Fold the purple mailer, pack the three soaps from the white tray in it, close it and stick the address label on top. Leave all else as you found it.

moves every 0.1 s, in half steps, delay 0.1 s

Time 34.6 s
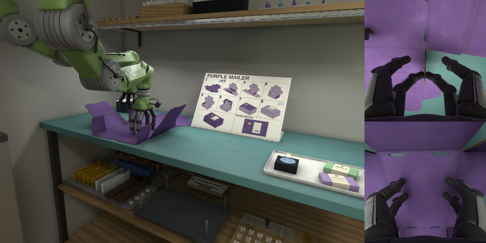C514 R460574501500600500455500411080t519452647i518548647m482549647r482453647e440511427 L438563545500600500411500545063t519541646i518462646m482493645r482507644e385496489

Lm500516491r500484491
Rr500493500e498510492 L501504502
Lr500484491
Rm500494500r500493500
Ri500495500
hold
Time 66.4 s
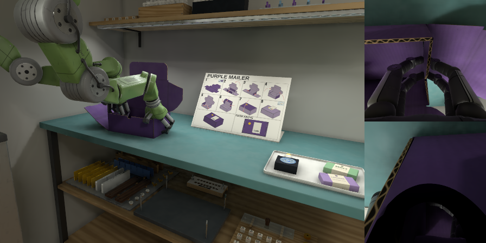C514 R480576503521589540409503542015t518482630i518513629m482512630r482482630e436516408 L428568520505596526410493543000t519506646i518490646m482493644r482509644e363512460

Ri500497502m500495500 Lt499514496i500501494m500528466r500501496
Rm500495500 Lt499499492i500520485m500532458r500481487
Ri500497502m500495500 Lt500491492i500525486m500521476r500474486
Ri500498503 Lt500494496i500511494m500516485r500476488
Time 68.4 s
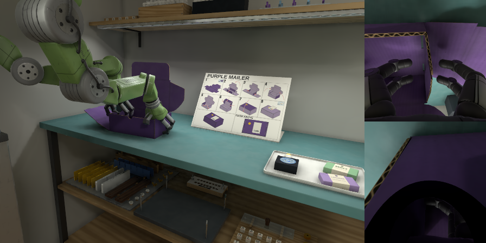C514 R481577502525588540410506543005t517484631i518504626m482504630r482483630e436517406 L429566521505597526410493544048t518532631i518468631m482468631r482532631e363511460

L499420503479496503500
L499414505472496504500
L487418510469496499500e526456545
Re498502497 L467430519472498491500e500462537
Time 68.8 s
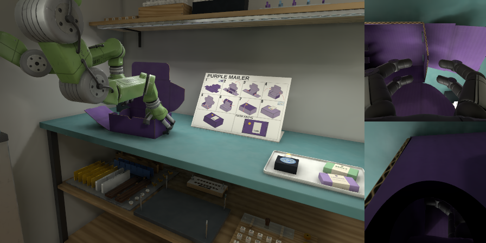C514 R482577502525588540410506543005t517484631i518504626m482504630r482483630e436516406 L429549521502599512409497542048t518532630i518468631m482468631r482532631e369503466

L449452527477498483500
L435474531482498476500
L445490525488500479500
L474496510496500489500
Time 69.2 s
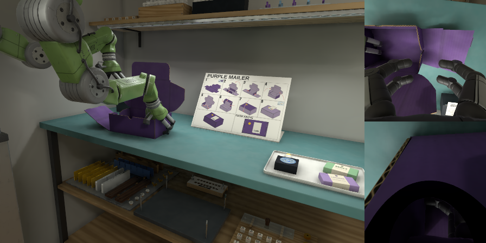C514 R482577502525588540410506543005t517484631i518504626m482504630r482483630e436517406 L417537527517598493410518539048t518532630i518468631m482468631r482532631e363498471

hold
hold
hold
L499500498
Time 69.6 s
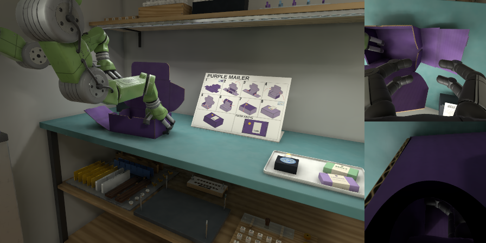C514 R482577502525588540410506543005t517484631i518504626m482504630r482483630e436517406 L416537527520598492411521539048t518532630i518468631m482468631r482532631e362498471

hold
L496498498
hold
hold
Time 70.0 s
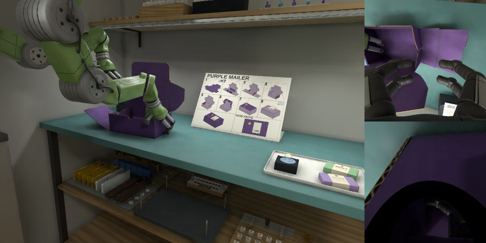C514 R482577502525588540410506543005t517484631i518504626m482504630r482483630e436517406 L415537527519598492410521539048t518532630i518468631m482468631r482532631e362498471

hold
L463504512500500504500
L427508526501500506500
L415510528502500508500
L415510528502500508500
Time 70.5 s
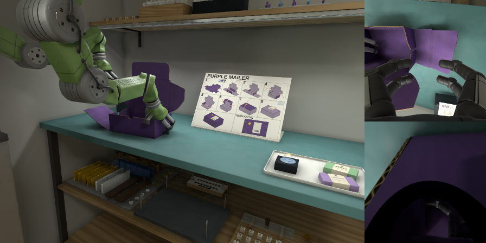C514 R482577502525588540410506543005t517484631i518504626m482504630r482483630e436517406 L408538530517598493410519539048t518532630i518468631m482468631r482532631e360498471

L415512528504498507500
L417514529505498509500
L423528526503500510500
L433546524502500508500
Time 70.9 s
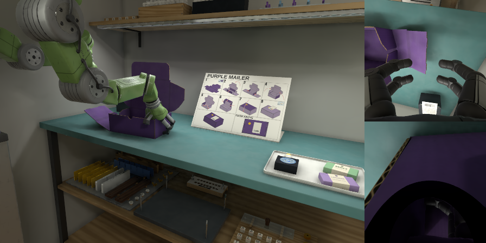C514 R482577502525588540410506543005t517484631i518504626m482504630r482483630e436517406 L389541537512599495409513539048t518532630i518468631m482468631r482532631e355500471

L451566519504500507500
L468576512504500507500
L484568505
L497556499502500499500
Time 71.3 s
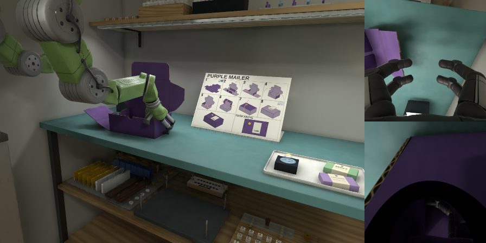C514 R482577502525588540410506543005t517484631i518504626m482504630r482483630e436517406 L377556542507600496408508539048t518532630i518468631m482468631r482532631e353508471

L501550497500500496500
L504544495499500494500
L521526488494500482500
L540502482489498472500
